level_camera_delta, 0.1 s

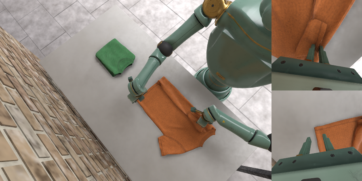R -53 1094 291, -1 100 0, 77 1 64, 40. L 332 1158 164, 0 100 0, 64 0 77, 15. Base. Camera 1979, -6 95 30, 100 6 0

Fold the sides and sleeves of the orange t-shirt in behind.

L501495500500500500499 B500500500
